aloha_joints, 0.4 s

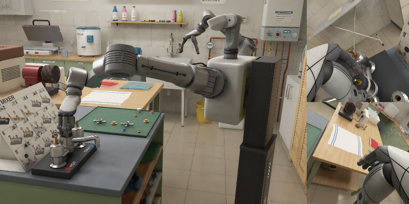R joints 27 98 16 111 -84 93 -150, 447 -401 1237, 0 0 -100, 100 0 0, 104, tips 9 -10 133, 25 112 135, 7 113 135, -11 113 131. L joints 94 87 -107 109 84 -99 154, 532 570 998, 1 0 -100, 47 -88 1, 34, tips 14 -25 134, 25 -75 135, 6 -75 135, -11 -43 71. Torso joints 697. Base. Camera -351 1361 1464, 49 -82 -28, -86 -52 2
[1.637, 1.526, -1.865, 1.900, 1.473, -1.733, 2.696, 0.33, 0.014, -0.025, 0.134, 0.025, -0.075, 0.135, 0.006, -0.075, 0.135, -0.011, -0.043, 0.071, 0.470, 1.704, 0.279, 1.939, -1.471, 1.623, -2.616, 1.00, 0.009, -0.010, 0.133, 0.025, 0.112, 0.135, 0.007, 0.113, 0.135, -0.011, 0.113, 0.131, 0.697, 0.000, 0.000, 0.000]

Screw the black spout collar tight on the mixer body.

[1.636, 1.508, -1.863, 1.878, 1.503, -1.754, 2.721, 0.31, 0.014, -0.024, 0.134, 0.025, -0.069, 0.135, 0.007, -0.075, 0.135, -0.011, -0.043, 0.072, 0.470, 1.704, 0.279, 1.938, -1.470, 1.623, -2.617, 1.00, 0.009, -0.010, 0.133, 0.025, 0.112, 0.135, 0.007, 0.113, 0.135, -0.011, 0.113, 0.131, 0.697, 0.000, 0.000, -0.001]
